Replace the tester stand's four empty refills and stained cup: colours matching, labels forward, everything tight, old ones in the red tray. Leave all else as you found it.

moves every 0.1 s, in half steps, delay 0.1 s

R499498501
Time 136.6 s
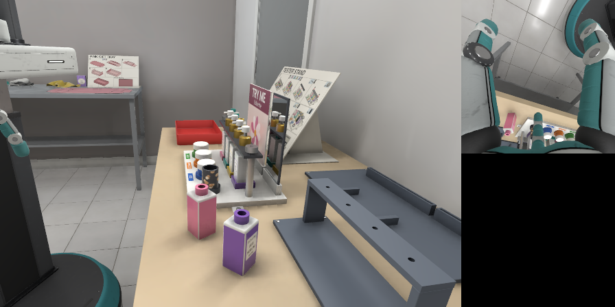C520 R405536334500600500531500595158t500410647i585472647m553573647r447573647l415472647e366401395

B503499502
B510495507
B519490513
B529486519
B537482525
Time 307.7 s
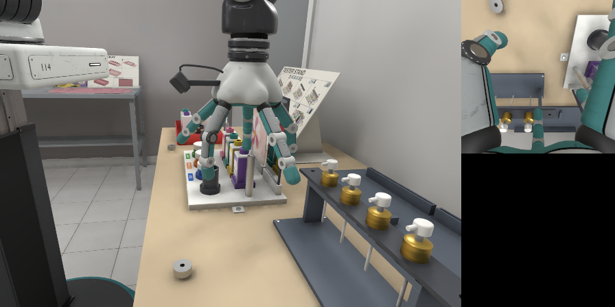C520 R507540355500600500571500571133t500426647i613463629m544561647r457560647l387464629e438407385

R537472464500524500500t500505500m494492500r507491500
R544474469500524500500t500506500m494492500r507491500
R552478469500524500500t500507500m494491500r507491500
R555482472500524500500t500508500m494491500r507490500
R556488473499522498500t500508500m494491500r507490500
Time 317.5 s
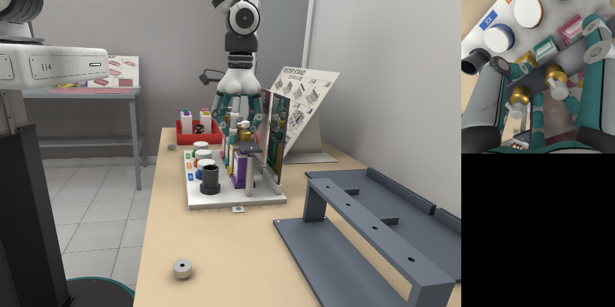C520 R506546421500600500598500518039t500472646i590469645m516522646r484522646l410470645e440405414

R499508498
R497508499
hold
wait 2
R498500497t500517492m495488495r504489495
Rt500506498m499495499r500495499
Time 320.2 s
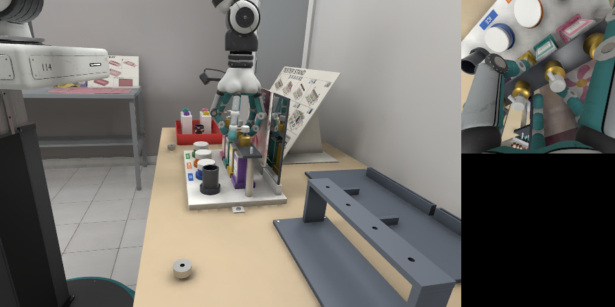C520 R506543421500600500598500518050t500468647i613464629m519527647r480528647l390464631e438404414

R481438515500510500500t500503499i499500500m499498499r502498499
R472448524501516502500t500510496i497500502m495493497r506493496l500500499
R460466536501520502500t500501500i500499500m499499500r501499500l497499497
R448484547500524500500t500505499i499500501m497496499r503496499l497499497
R433502557500526500500t500496502i501500499m502502502r498502502l495498495
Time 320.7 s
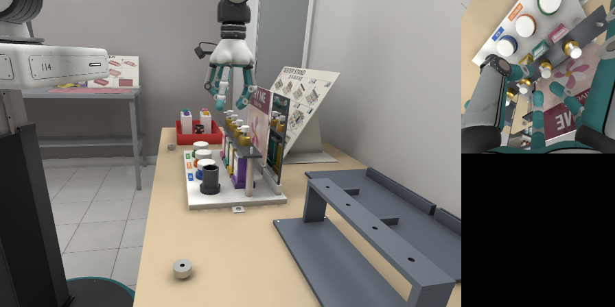C520 R501530426500600500600500509036t500476645i611464630m516522645r485521645l392465633e426396415

R422518566502526499500t500497501m501501501r499501501l498499498
R414534573503524501500l498499498
R411546574501524502500
R411556574501522502500l496499496
R413562573502522499500
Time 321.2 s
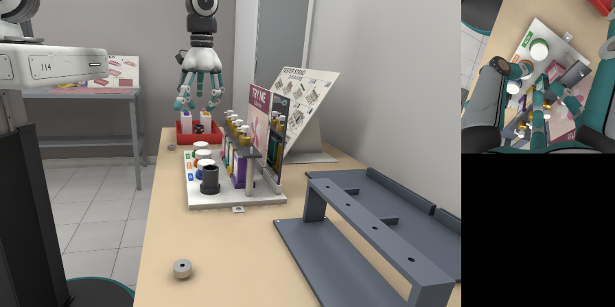C520 R479536445500600500598500483039t500472646i612464629m516522646r484522647l392465633e419393422

R417568569502526499500
R423574563503528501500l498499498
R438578553503532501500
R453578542503534501500
R472564524503524501500
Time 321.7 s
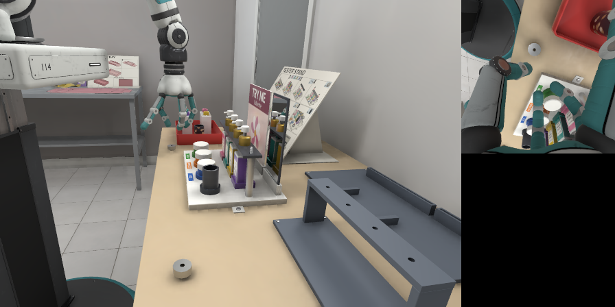C520 R458555464500600499591499458039t500472646i612464629m516522646r484522647l392465634e423400438

R489546509502510499500l496499496
R497524502502504499500
hold
hold
hold
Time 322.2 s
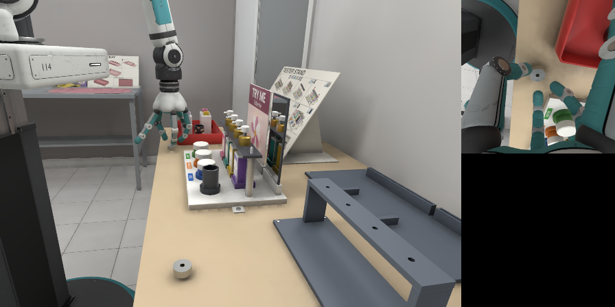C520 R454566467500600500585500448039t500472646i612464629m516522646r484522647l392465634e428407446

R499512498
R499526498
R499528498
R499522498
R498512497
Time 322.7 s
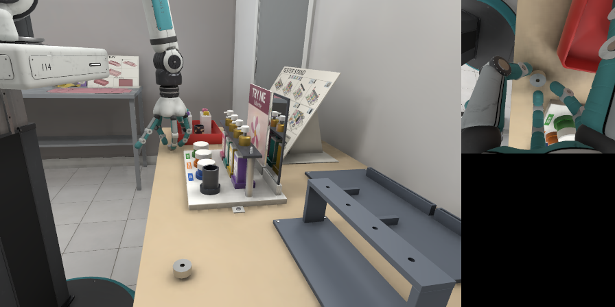C520 R454570467500600500585500448039t500472646i612464629m516522646r484522647l392465634e431410448

R496504497
hold
hold
Rt500501500m499499500r501499500l495499495
Rt500505500m497496500r503496500
hold
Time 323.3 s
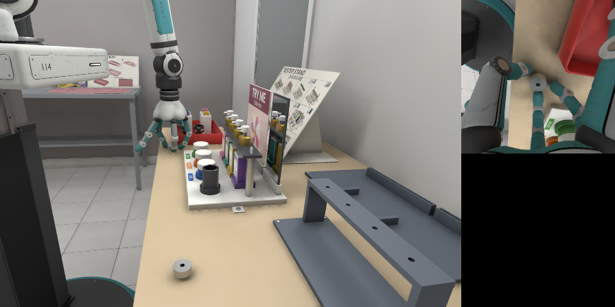C520 R454572467500600500585500448038t500473646i612464629m516522646r484522647l392465634e432412449

Rt500505500m497496500r503496500
Rt500505500m497496500r503496500
Rt500505500m497496500r503496500
Rt500505500m497496500r503496500
Rt500500499m497496500r500499500
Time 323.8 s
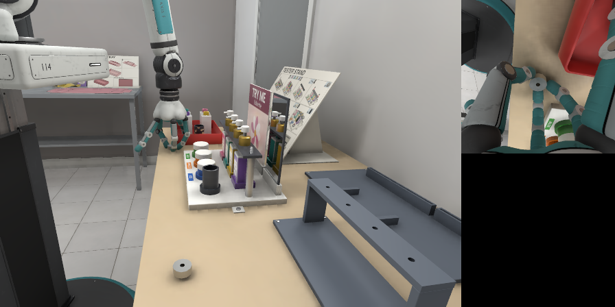C520 R454572467500600500585500448024t500480647i612464629m512516647r488517647l392465633e432412449

Rt500502499m499499499r501498499
Rt500507497i498500502m497496497r504495497l497499497
Rt500512495i496501504m495494495r507492495l500499500
Rt500510495i494502505r506492495l504501503
R499494498i494502505l505501504
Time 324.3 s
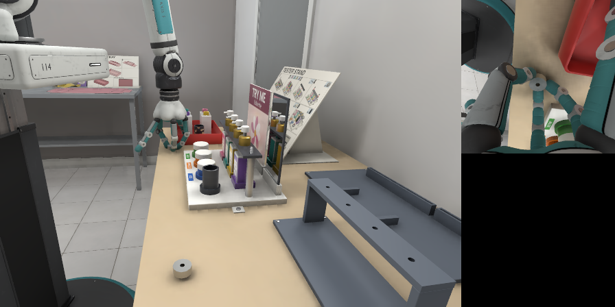C520 R454572467500600500585500448022t500482647i610464631m511515646r489516647l392465634e432412449

R503474498500498500500i494502505l506502504
R511448496500494500500i494502505m496494497l506502504
R531424490500488500500i494502504
R549408485500484500500i494502504l506502504
R567402481500478500500t500509495i494502504m495494496r505491495l507502504
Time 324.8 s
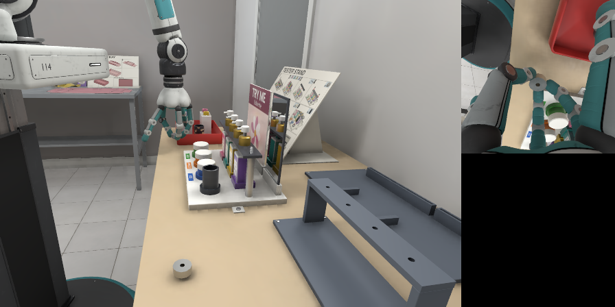C520 R459560466500600501588500453021t500482646i601467639m511515646r489516647l400467640e428405443

R578402480498474501500t500511495i493502504m494493496r505490495
R588408477498472501500t500512494i493502504m493492495r506489494
R594418475500470500500l504501502
R593432474500468500500t500513493i495502502l504501502
R588448477497466499500
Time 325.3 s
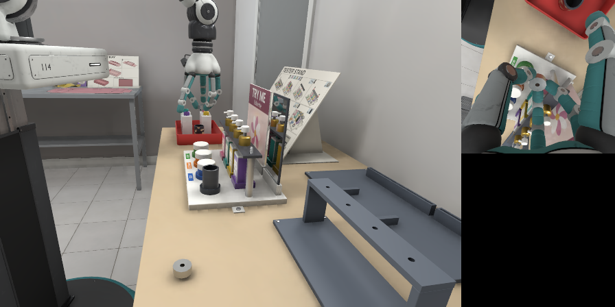C520 R480537461500600501597500475021t500482646i593469643m510514646r488516647l407469643e422396429

R574472482499466498500
R556496485499468498500
R533514489499478498500
R513522495500490500500
R502514499t500511494i499500501m496493496r506491494l501501500
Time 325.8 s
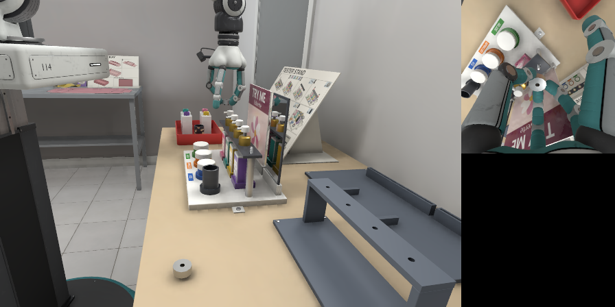C520 R498532457500600500600500503021t500482646i589471645m510514646r488516647l410470645e429400427

Rt500509495m497495497r505492495
hold
Rm496495497r504492496
hold
R497504499
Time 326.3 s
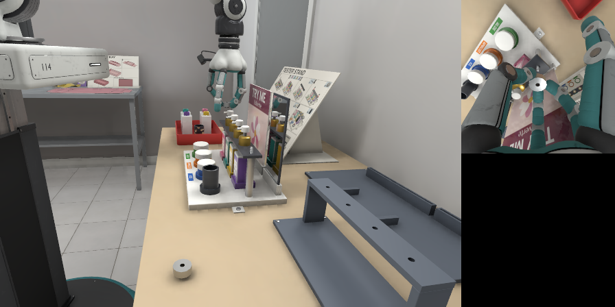C520 R498534457500600500600500504021t500482646i589471645m511515646r489516646l411471645e431401428

R496508497
R496510497
R499508498
R497508499
R497508499
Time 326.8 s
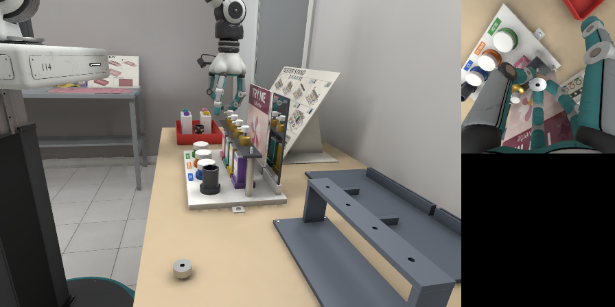C520 R498537457500600500600500504021t500482646i589471646m511515646r488516647l411471645e432402428

R496508497
R499508498
R499508498
R499508498
R496508497
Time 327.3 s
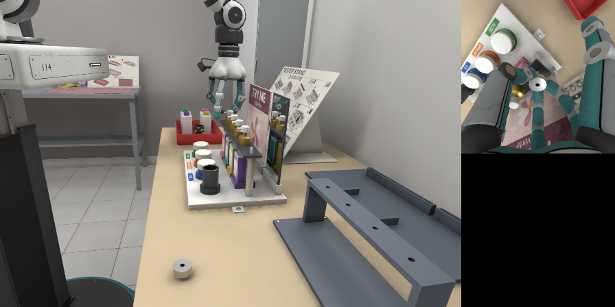C520 R498540457500600500600500504021t500482646i588471646m511515646r488516647l411471645e433403429

R496506497
R497506499
R499508498
R499508498
R498508497
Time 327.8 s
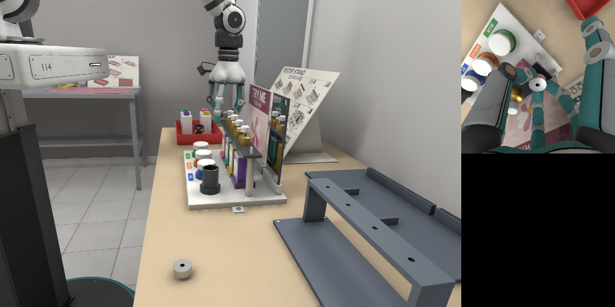C520 R498542457500600500600500504021t500482646i588471646m511515646r488516647l411471645e435404430

hold
R497500499
Rr505491495
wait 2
Rt500504498m498497498r502496498
R496498497500498500500t500499500m501500500r500500501
R495498498r500501500
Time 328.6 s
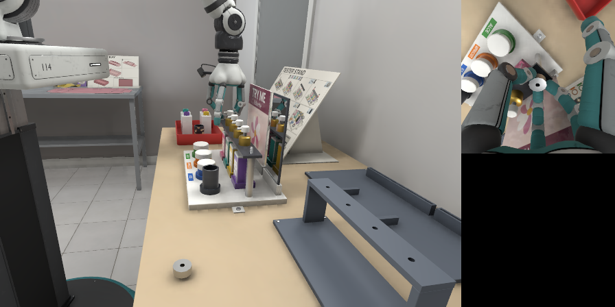C520 R498544457500600500600500504021t500482646i588471646m511515646r488516647l411471645e435405430

R493500499t500499500m500501500r499501500
R489500501500498500500t500499500m500501500
R488498502500496500500t500498500m501501500r499500499
R486498503500496500500t500495500i503499499m504503499r498502499l497499499
R484498504500496500500t500491500i513496493m507506499r496504498l488496493
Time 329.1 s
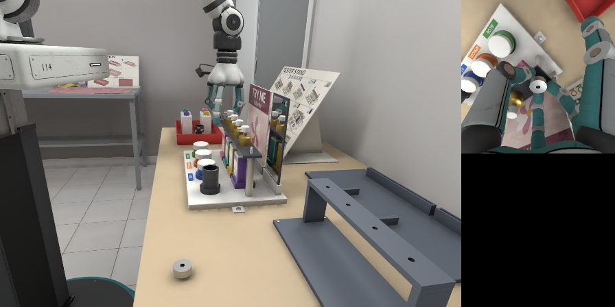C520 R497543458500600500600500507029t500480646i588471646m512518647r486520648l411471645e435404430

R484498504500496500500t500489500i515495491m509510499r495506497l487496492
R484498504500496500500t500488500i513496492m508510500r494507497l487496492
R484498504500494500500t500488500i511496492m507510501r493508497l489496492
R486496503t500488500i510497492m506509500r492509497l492497494
R488496502500496500500t500488500m506509500r491510497l492497494
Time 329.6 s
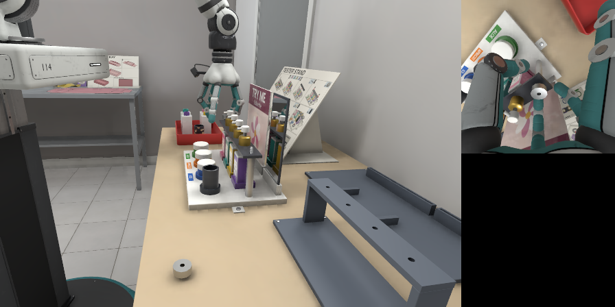C520 R494544459500600500599500511059t500465646i605466636m522529646r476533646l396466636e433403431

R489498504500494500500t500489500i505499496m506510500r491511498
R487498505502494499500t500489500m507510500r494508501l496499497
R486498503502496499500t500489500m507510500r497506503
R486496503500496500500t500491500i502499498
R485496506500494500500t500495500r500501502
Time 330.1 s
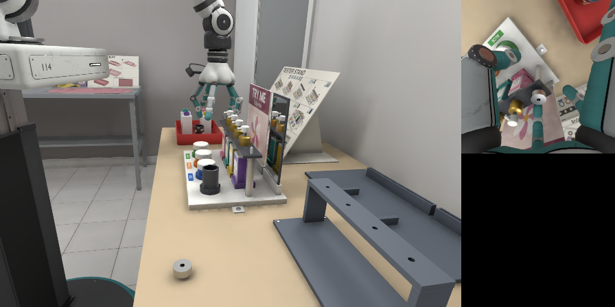C520 R490543461501600500599499516092t500447647i611464631m531542646r466546645l387463629e431402431

R480498497m502502500
R473498485i501500499
R462498489r502495500
R453500506r503492500
R456500524r506490500
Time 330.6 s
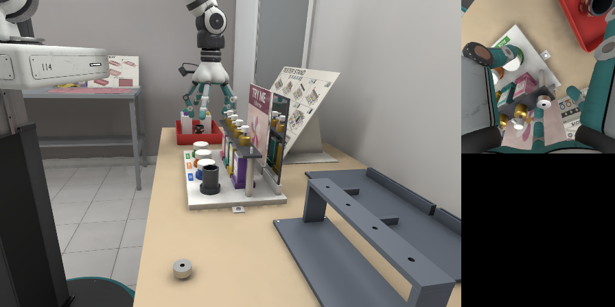C520 R485543460501600500598499518105t500442647i613463629m534546646r461554647l387463629e428400431

R471498539r510491500
R497498536r508495500
R523500521r502500500
R540498503r499503500
R545498486
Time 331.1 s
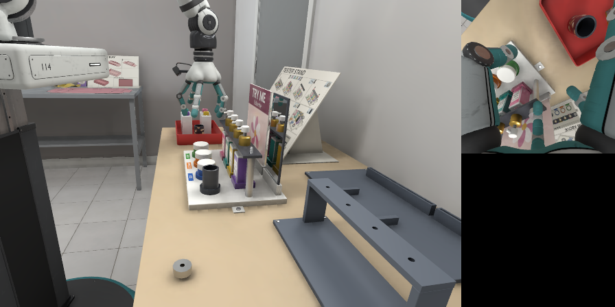C520 R481543467501600500598499518097t500442647i613464629m534546646r468543647l387463629e427401434

R533498473r495505500
R514500463r491505500
R493500463r491505500
R475500468r489501500
R461498483r492496501
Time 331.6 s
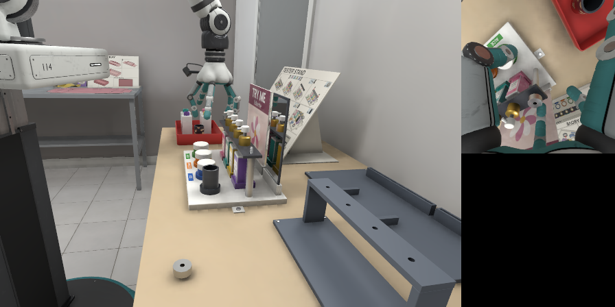C520 R488543462501600500598499519102t500442647i613464629m534546646r469553646l387463629e430402432

R452498504r497493501
R456498524r501491501
R470500537r505492500
R497500536r505493500
R524498523r506498500
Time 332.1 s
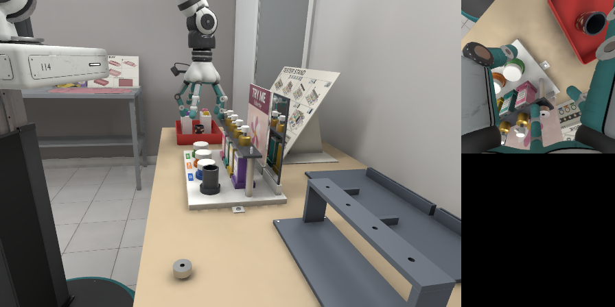C520 R479543463501600500598499518103t500442647i613464629m534546646r458547647l387463629e426399433

R539498504r504501500
R545498486r501505500
R535500481r498509500
Rr492510501
R502500492r491509501
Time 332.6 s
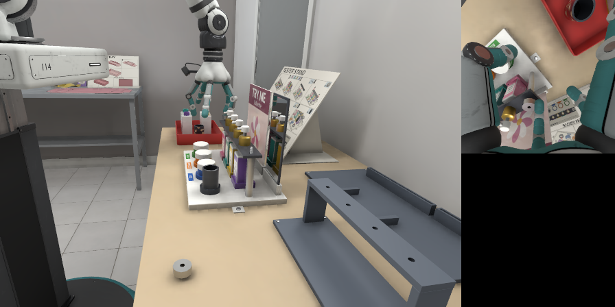C520 R487543467501600500598499518093t500442647i613464629m534546646r473541646l387463629e430402434

Rr492506501
Rr493503500
R496498489
R497498474r498499500
R491498468r500497500
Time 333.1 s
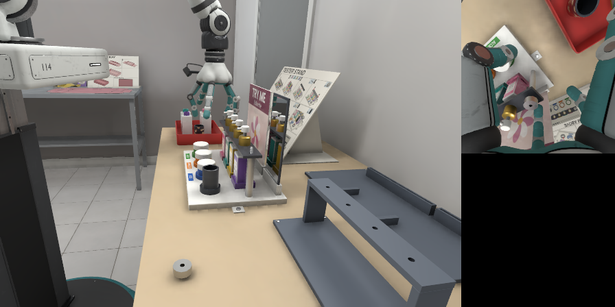C520 R489544465500600500598500518104t500442647i613464629m534546646r463552647l387463629e430402433

R477498471r501495500
R465498487500500500500r502495500
R456498506r503494500
R459498525r505495500
R471498539r507494500
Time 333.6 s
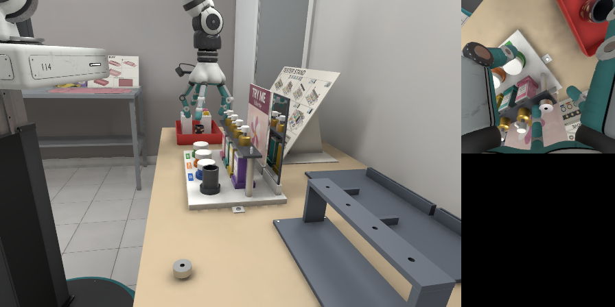C520 R482543460500600500598500518104t500442647i613464629m534546646r459550646l387463629e427400431

R497498536r506497500
R524500523r504500500
R540500503r501502500
R544498485
R535498472r496505500
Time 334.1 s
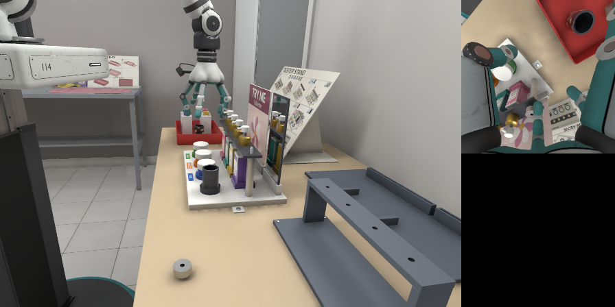C520 R482544468500600500598500518097t500442647i613464629m534546646r468544646l387463629e428402435

R516500464r491506501
R493500463r491506501
R475498468r491503500
R461498483r494498500
R452500504r496493500
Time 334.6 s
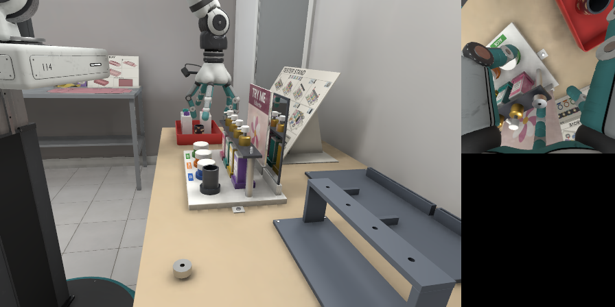C520 R487544460500600500598500519104t500442647i613464629m534546646r466556647l387463629e430401431

R456498524r499489500
R468498538r505487501
R493498536r508488500
R523500524r507492500
R541500505r506500500
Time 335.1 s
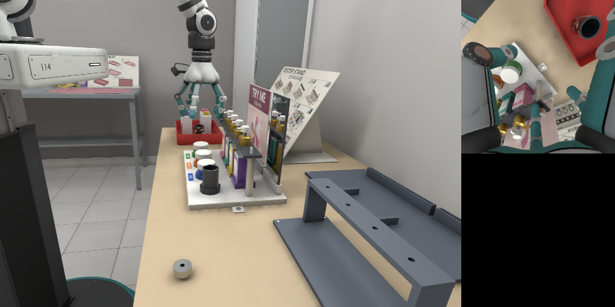C520 R479544466501600500598499518101t500442647i613464629m534546646r460545646l387463629e426400434

R545498486r504506501
R535500472r499513501
R518502463r492515502
R497500461r488513501
R474500466r486507501
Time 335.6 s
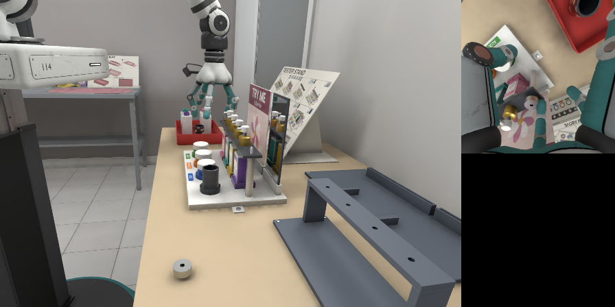C520 R489544464501600500598499519096t500442647i613464629m534546646r476547646l387463629e431402433

R461498483r489500500
R452498504r493495500
R457498526r499494500
R468500538r505491501
R494498535r509490501
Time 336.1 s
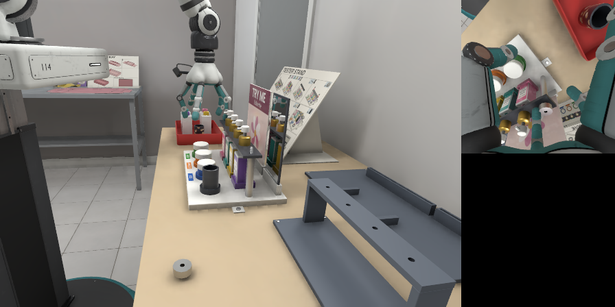C520 R480544462500600500598500518109t500442647i613464629m534546646r453555646l387463629e427400432

R525498525r510493500
R542500506r507496500
R546500488r507503500
R537500472r503509501
R520502462r495514502
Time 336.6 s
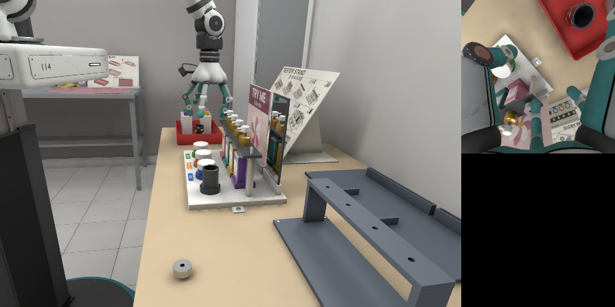C520 R485544467500600500598500518092t500442647i613464629m534546646r469535645l387463629e429402434

R504502466r489513502
R496500480r487511501
Rr489505500
Rr493501500
Rr497495500
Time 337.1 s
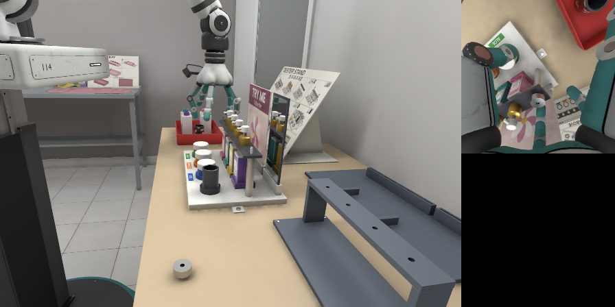C520 R489544461500600500598500519102t500442647i613464629m534546646r469553647l387463629e431402432

Rr500494500
R495498496
R484498488r502496500
R471498484r502495500
R457498496r502493500
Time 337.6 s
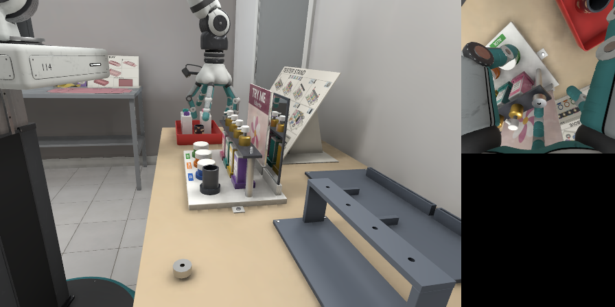C520 R488544461500600500598500518102t500442647i613464629m534546646r465551646l387463629e430402431

R453498515r504490500
R463498532r508490500
R481498540r509492500
R510498531r505498500
R533500514r500502500
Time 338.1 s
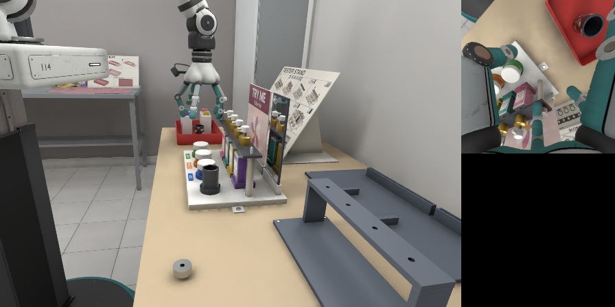C520 R479544466501600500598499518097t500442647i613464629m534546646r467544646l387463629e426400434

R543498495r498504500
R540498478r497504500
R526498468r493506501
R504500461r491506501
R482500464r491504501
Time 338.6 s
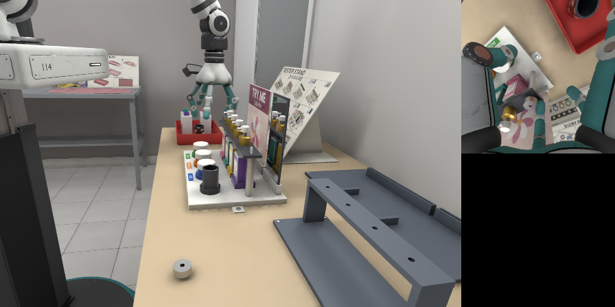C520 R489544465500600500598500519097t500442647i613464629m534546646r473546646l387463629e431403433

R468498474r493500500
R457498496r496495500
R451500515r498492500
R460498531r503488500
R478498539r508488500
